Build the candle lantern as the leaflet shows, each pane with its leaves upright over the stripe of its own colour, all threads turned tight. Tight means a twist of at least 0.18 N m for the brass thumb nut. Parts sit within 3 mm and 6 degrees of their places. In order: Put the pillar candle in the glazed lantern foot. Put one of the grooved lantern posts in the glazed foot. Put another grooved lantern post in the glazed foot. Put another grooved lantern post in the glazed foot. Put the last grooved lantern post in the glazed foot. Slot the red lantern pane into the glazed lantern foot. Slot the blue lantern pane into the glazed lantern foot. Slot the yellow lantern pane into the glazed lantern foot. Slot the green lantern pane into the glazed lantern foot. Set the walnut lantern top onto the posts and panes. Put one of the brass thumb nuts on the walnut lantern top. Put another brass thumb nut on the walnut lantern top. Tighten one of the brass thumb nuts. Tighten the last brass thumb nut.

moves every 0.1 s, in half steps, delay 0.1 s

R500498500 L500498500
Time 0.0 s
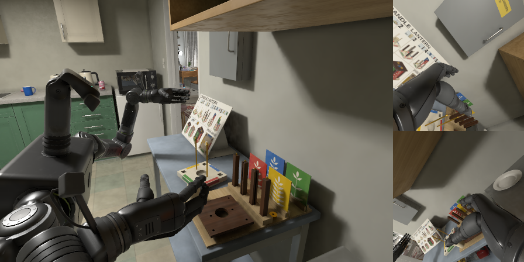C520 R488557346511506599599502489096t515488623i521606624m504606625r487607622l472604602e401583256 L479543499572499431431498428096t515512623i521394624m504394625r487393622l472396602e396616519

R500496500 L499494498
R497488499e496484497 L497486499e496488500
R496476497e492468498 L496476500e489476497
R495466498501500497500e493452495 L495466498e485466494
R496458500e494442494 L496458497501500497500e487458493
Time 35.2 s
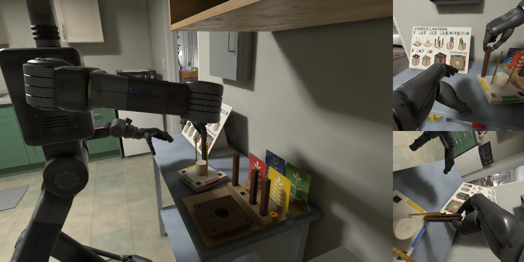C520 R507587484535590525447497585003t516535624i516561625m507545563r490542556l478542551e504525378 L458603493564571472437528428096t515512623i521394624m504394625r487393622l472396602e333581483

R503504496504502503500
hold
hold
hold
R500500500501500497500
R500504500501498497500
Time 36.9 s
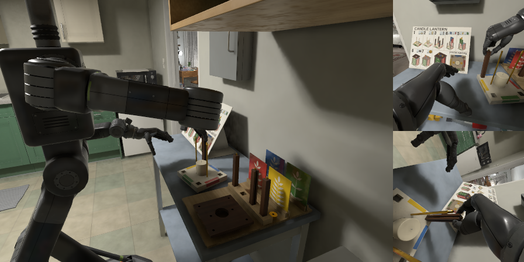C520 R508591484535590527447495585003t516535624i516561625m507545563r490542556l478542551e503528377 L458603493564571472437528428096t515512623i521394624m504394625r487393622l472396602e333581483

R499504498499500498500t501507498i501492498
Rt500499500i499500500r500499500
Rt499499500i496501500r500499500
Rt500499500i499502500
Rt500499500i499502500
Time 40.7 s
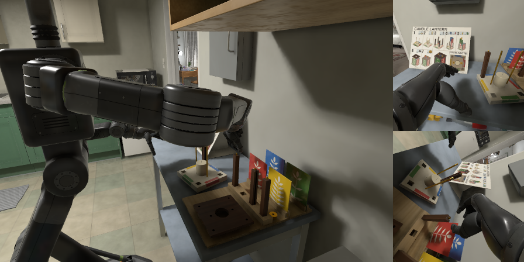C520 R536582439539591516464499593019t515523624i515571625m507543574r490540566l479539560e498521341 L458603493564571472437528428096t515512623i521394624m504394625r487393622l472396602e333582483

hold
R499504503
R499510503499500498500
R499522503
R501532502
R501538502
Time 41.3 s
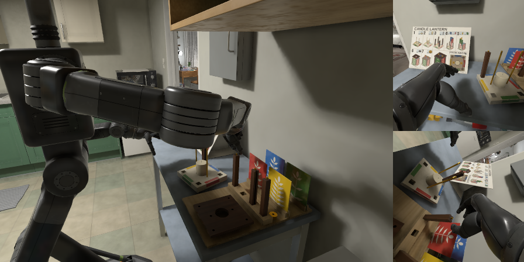C520 R536585439539591515464500593019t515523624i515571625m507543574r490540566l479539560e498522341 L458603493564571472437528428096t515512623i521394624m504394625r487393622l472396602e333582483

R498536501
R498526501
R500518500
R501508502499500498500
hold
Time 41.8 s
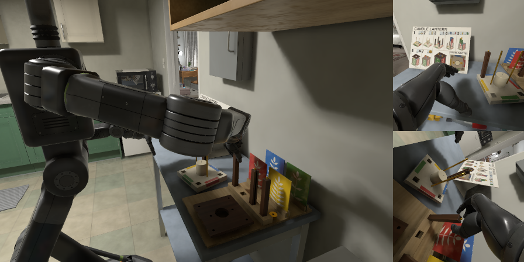C520 R536593439540591515464500593019t515523624i515571625m507543574r490540566l479539560e498526343 L458603493564571472437528428096t515512623i521394624m504394625r487393622l472396602e333582483

R498498501
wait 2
Rt500502500i500497500
Rt500504500i500495500
Rt500504500i500495500
Rt500504500i500495500
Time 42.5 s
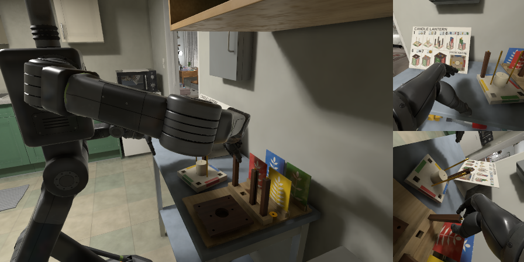C520 R536593439540590515464501593016t515525624i515568626m507543574r490540566l479539560e498526343 L458603493564571472437528428096t515512623i521394624m504394625r487393622l472396602e333582483

Rt500503500i500495500
Rt500503500i500495500
Rt500503500i500494500
Rt500504500i501494500
Rt500499500i500498499
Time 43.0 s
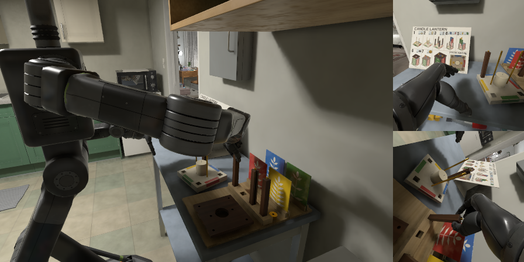C520 R536593439540590515464501593007t515530624i515561626m507543574r490540566l479539560e498526343 L458603493564571472437528428096t515512623i521394624m504394625r487393622l472396602e333582483

Rt501511497i502488496m500500498r500500499l500500499
Rt502523491i504478490m500500497r500500497l500500497
Rt503531487i505472486m500500497l501500497
Rm500500497r500500497
Ri502472486m500500497r500500497l501501497
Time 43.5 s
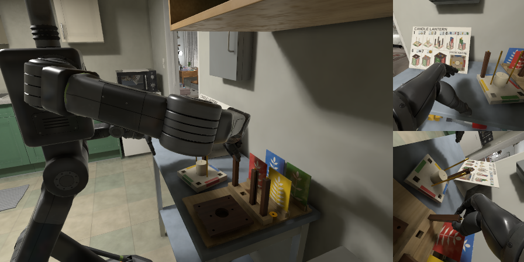C520 R536593439540590515464500593004t516532624i519558625m507543572r490540564l479539557e498526343 L458603493564571472437528428096t515512623i521394624m504394625r487393622l472396602e333582483

Rt504529488i504472486m500500497r500500497
Rm500500497r500500497l500500498
Rm500500497r500500497l500500498
hold
Rm500500497r500501498l500501498
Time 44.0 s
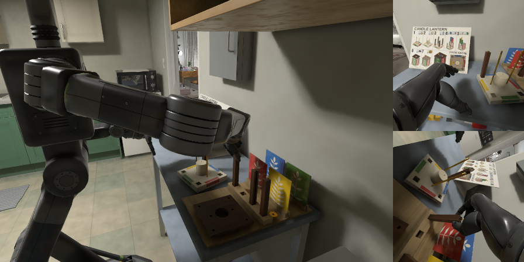C520 R536593439540590515464500593004t515532624i516558625m507543567r490540560l479540554e498526343 L458603493564571472437528428096t515512623i521394624m504394625r487393622l472396602e333582483

hold
R499498503
Rm500501498r499501499l500501499
R499500503
hold
Rr500501499
hold
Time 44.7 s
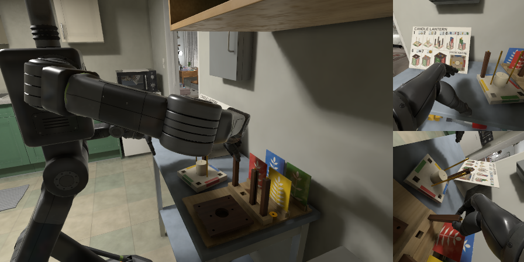C520 R536593439540590515464501593005t515532624i516558625m507545563r490541557l478541551e498526343 L458603493564571472437528428096t515512623i521394624m504394625r487393622l472396602e333582483

R498480501
R496450500e500474491
R480438493500496500500e495462475
R451454482500490500500
R416480476498486501500
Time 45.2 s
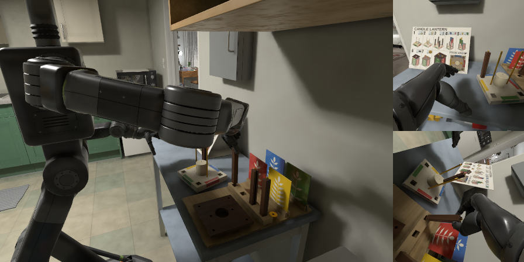C520 R535585439540590516463500593005t515532624i516558625m507545563r490542556l478541551e498522341 L458603493564571472437529428096t515512623i521394624m504394625r487393622l472396602e333581483

R391490481500480500500
R380498503500478500500
R386500534500478500500
R407508552500482500500e518502536
R434522546498486501500
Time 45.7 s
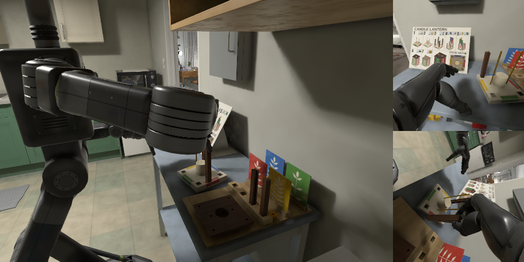C520 R509582438538590522448501586005t515532624i516558625m507545563r490542556l478541551e495521334 L458603492564571472437529428096t515512623i521394624m504394625r487393622l472396602e333582483

R464524529498492501500
R484514511501496502500
R497502502
Rt505530487r500501499
hold
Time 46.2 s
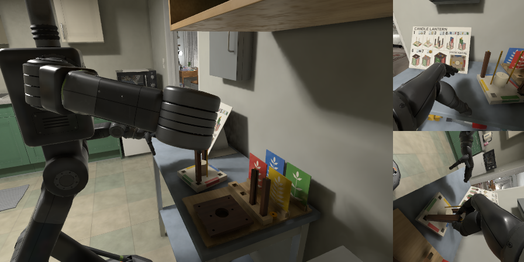C520 R499586444536590524443501582005t515532624i516558625m507545563r490542556l478541551e497522340 L458603493564571472437528428096t515512623i521394624m504394625r487393622l472396602e333581483

hold
hold
hold
R503500501
hold
hold
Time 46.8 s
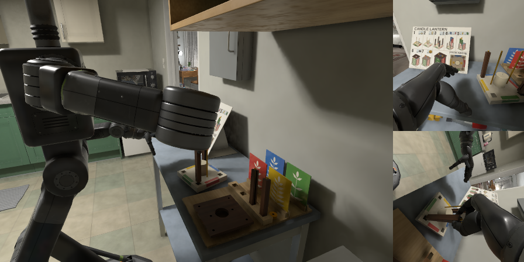C520 R500586444536590524443501582005t516532624i516558625m507545563r490543556l478541551e497523340 L458603493564571472437528428096t515512623i521394624m504394625r487393622l472396602e333581483

hold
R499502503496500500500
R499506503494498501500
hold
R500502500498500501500
hold
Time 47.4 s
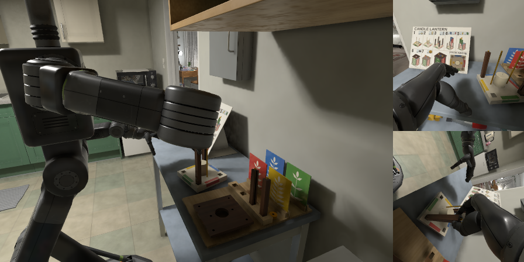C520 R500587444535591522442502581005t516532624i516558625m507545563r490543556l478541551e498523341 L458603493564571472437528428096t515512623i521394624m504394625r487393622l472396602e333581483

hold
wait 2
R501500502
R501504502
R501506502
R500508500
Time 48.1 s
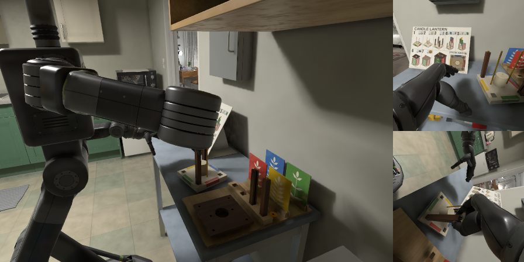C520 R500588444535591522442503582005t516532624i516558625m507545563r490543556l478541551e498523341 L458603493564571472437528428096t515512623i521394624m504394625r487393622l472396602e333581483

R500508500
R500508500
hold
R501502502
hold
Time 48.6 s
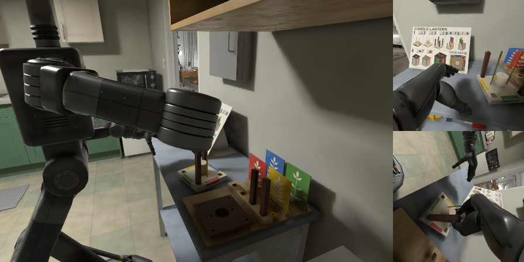C520 R500590444535591522442503582005t516532624i516558625m507545563r490543556l478541551e498524341 L458603493564571472437528428096t515512623i521394624m504394625r487393622l472396602e333581483

hold
hold
R500506500
R499512498502498499500t503523492i504479491
Rt501508498i501493498
R500502500t500499500i500501500
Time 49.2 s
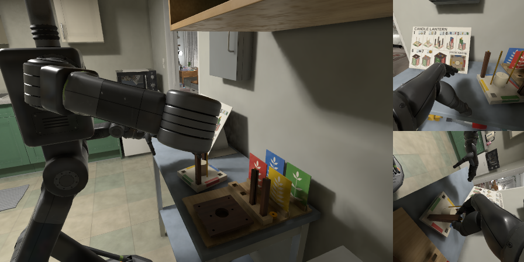C520 R500592444535591523442502581005t516532624i516558625m507545563r490543556l478541551e498525341 L458603493564571472437528428096t515512623i521394624m504394625r487393622l472396602e333581483

Rt500499500i500501500
Rt500498500i500501500
Rt500498500i500501500
Rt500495500i499506500m500500502r500499501l500499501
Rt500494500i499509500m500498504r500499502l501498503
Rt500496500i500507500m499499507r500498506l500498505
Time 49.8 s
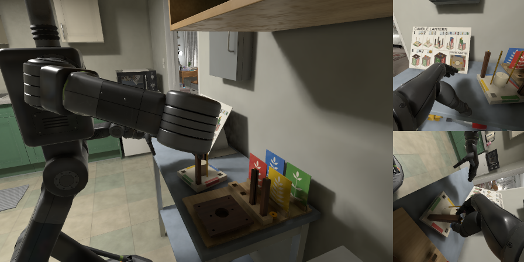C520 R500592444535591523442502581013t515526624i515564626m507544564r490542556l478541552e497525341 L458603493564571472437528428096t515512623i521394624m504394625r487393622l472396602e333581483

Rt500499500m499500504r500499504l500499503
Ri500501500m500500502r500497504l500500502
Rm500500502r500498503l501500502
Rr500499503
Rm500500502
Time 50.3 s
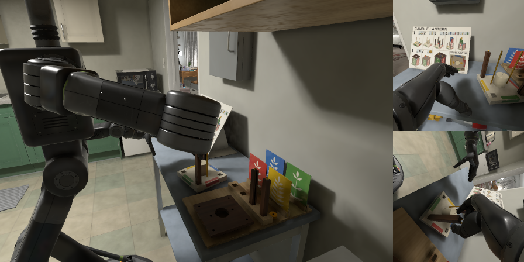C520 R500592444535591523442502581017t515524624i515570626m506543570r490539563l479539557e497525341 L458603493564571472437528428096t515512623i521394624m504394625r487393622l472396602e333581483

Rm500500502r500501501l500500502
Rm500500502r500501501
Rm500500502r500501501l500500502
Rm500500502r500500501
R500486500500502500500m500501502
R502464499
R510438494500508500500t500499500i500501500
R521416484500520500500
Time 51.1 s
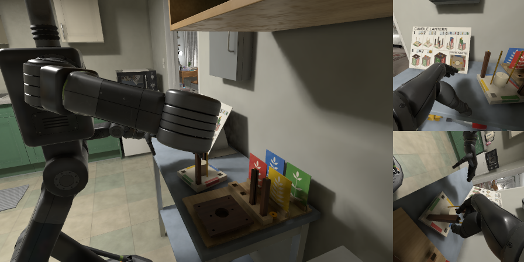C520 R500589444535591523442502582017t515524624i515570626m506543574r490540566l479539560e497524341 L458603493564571472437528428096t515512623i521394624m504394625r487393622l472396602e333581483

R535422469500536500500
R552450457500552500500
R566482445500566500500
R580494437500578500500
R587498431502586499500e482500471
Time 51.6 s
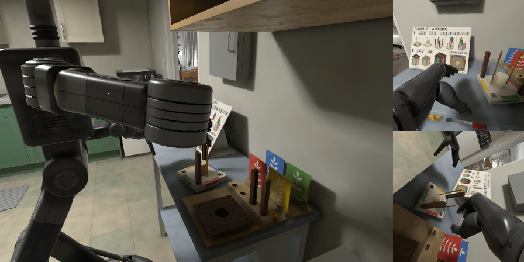C520 R510575435541591509474502597019t515523624i515571626m506544574r490540566l479539560e494518332 L458603493564571472437529428096t515512623i521394624m504394625r487393622l472396602e333581483

R589500430502588499500e488504482
R591498429499586498500e495508496
R592500428499588498500e503506505
R592500430499586498500
R590500431501586497500
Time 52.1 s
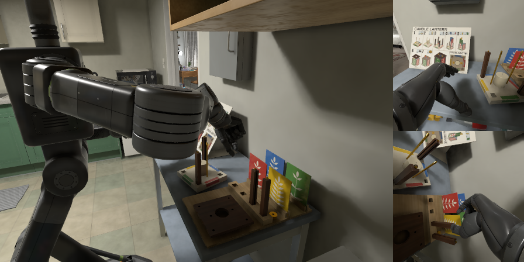C520 R530574417538591482541501591019t515523624i515571626m506544574r490540566l479539560e491519327 L458603492564571472437529428096t515512623i521394624m504394625r487393622l472396602e333581483

R581506436500578500500
R570518445500566500500
R552530462499548498500
R534538474499534498500
R518532488498518501500
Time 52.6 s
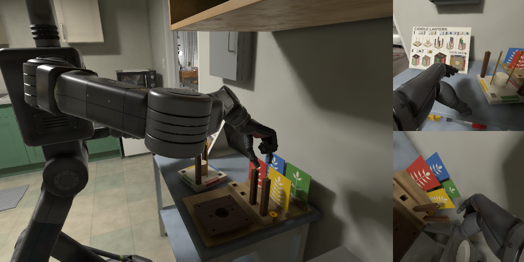C520 R551578399518591462590500543019t515523624i515571626m506544574r490540566l479539560e494522333 L458603492564571472437528428096t515512623i521394624m504394625r487393622l472396602e333581483

R507516496
hold
R498500501499500498500
hold
hold
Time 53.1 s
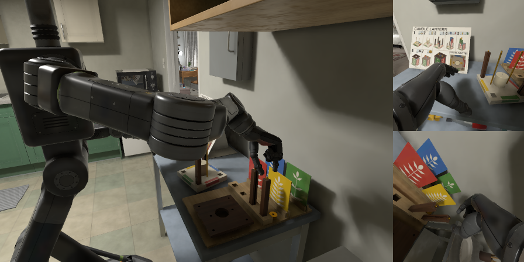C520 R553582397515591461593500536019t515523624i515571626m506544574r490540566l479539560e495524335 L458603492564571472437528428096t515512623i521394624m504394625r487393622l472396602e333581483

hold
hold
R499498503
hold
R498496501
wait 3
R499508503
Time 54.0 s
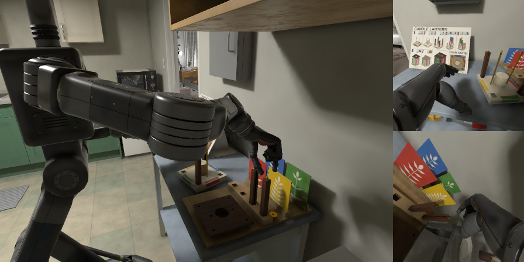C520 R553582397515591460593500536019t515523624i515571626m506544574r490540566l479539560e495524335 L458603492564571472437529428096t515512623i521394624m504394625r487393622l472396602e333581483

R499520503
R501536502
R501546502e501512506
R501542502
R501530502500498500500
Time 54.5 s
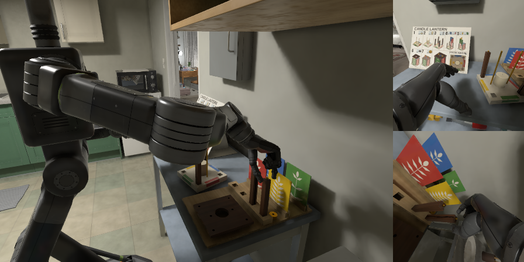C520 R553590397515591460593500536019t515523624i515571626m506544574r490540566l479539560e495526336 L458603492564571472437528428096t515512623i521394624m504394625r487393622l472396602e333581483

R499514503
R498504501
hold
Rt500502500i500496500
Rt500505500i500494500
Ri500494500
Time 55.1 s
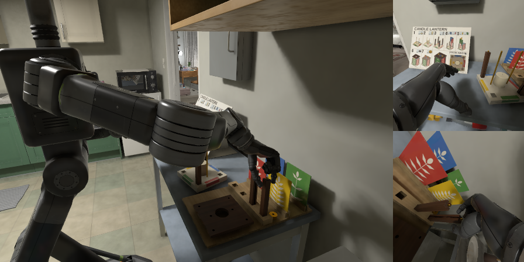C520 R553593398515591461593500536019t515523624i515571626m506544574r490540566l479539560e495527336 L458603492564571472437528428096t515512623i521394624m504394625r487393622l472396602e333581483

Rt500504500i500494500
Rt499503500i500494500
Rt500503500i501494500
Rt500504500i501493500
Rt501500500i500497499
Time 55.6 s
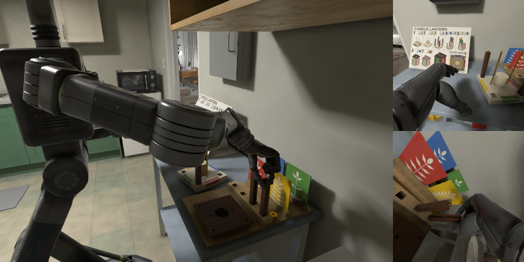C520 R553593397515591461593500536008t515529624i516561626m506544574r490540566l479539560e495527336 L458603492564571472437528428096t515512623i521394624m504394625r487393622l472396602e333581483

Rt501511497i502487495m500500498r500501499l500500499
Rt502523492i504478490m500500497r500500497l500500497
Rt503531487i506472486m500500497l501500497
Rm500500497r500500497
Rt503530487i505471485m500500497r500500497l501501498
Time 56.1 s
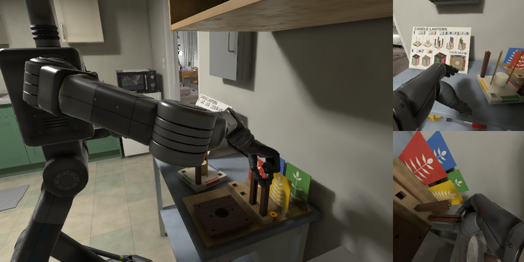C520 R553593397515591461593500536005t515531624i517557625m506544572r491540563l479539557e495527336 L458603492564571472437528428096t515512623i521394624m504394625r487393622l472396602e333581483

Ri506471486m500500497l501500498
Rm500500497r500500497l500500498
Rm500500497l500500498
R498482501i506470485m500500497r499501497l500500498
R497450502
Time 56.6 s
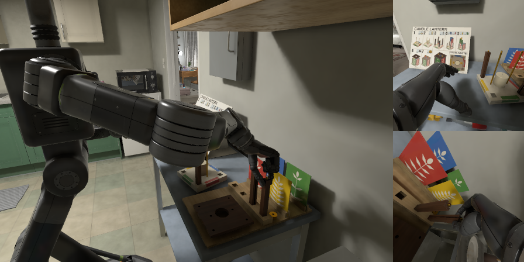C520 R553593397515591461593500536004t515532624i516558626m507544568r491540560l479539554e495527336 L458603492564571472437528428096t515512623i521394624m504394625r487393622l472396602e333581483

R484438509500490500500m500500497l500501498
R464454518500478500500
R434476530500458500500t504529488m500501498r500501499
R407490547500438500500
R400498563498426501500r500501499l500501499e482490469
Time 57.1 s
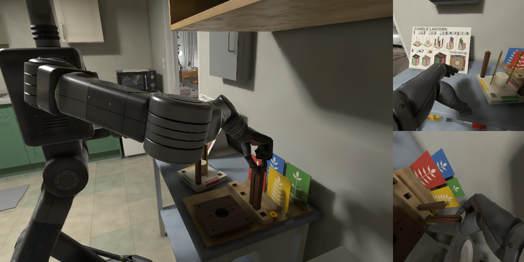C520 R546582401522591464586500551004t515532624i516558626m507545564r490541557l479541552e493524331 L458603493564571472437528428096t515512623i521394624m504394625r487393622l472396602e333581483

R409500576499420503500e491490484
R434498587501418502500e503488501
R459500599501416502500r500502499
R477500607501418502500
R488500614501416502500
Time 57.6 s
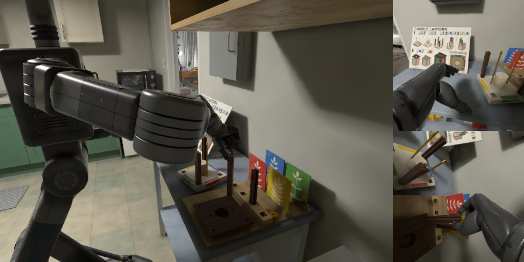C520 R527582421540591485534501594005t515532624i516558626m507545563r490542556l478542551e492521329 L458603492564571472437529428096t515512623i521394624m504394625r487393622l472396602e333582483

R491500611501418502500
R494498604500424500500
R496498592502434499500
R497504584503440501500
R497510573503448501500
